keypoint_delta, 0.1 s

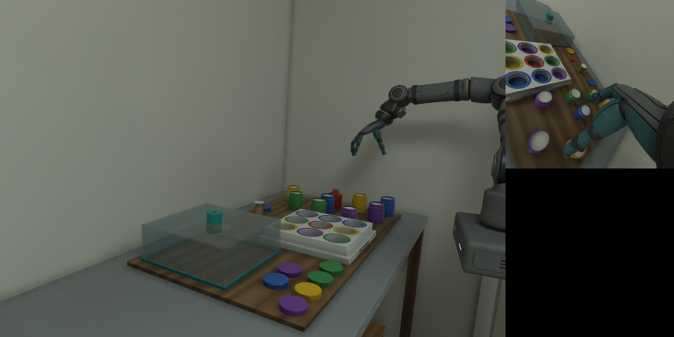R 410 169 1318, 6 99 -12, -98 8 15, 81, tips 13 -10 103, 18 89 104, 3 90 105. Base. Camera 420, 1 18 98, 100 -4 0

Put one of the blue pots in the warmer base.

R540471518492504501497499527
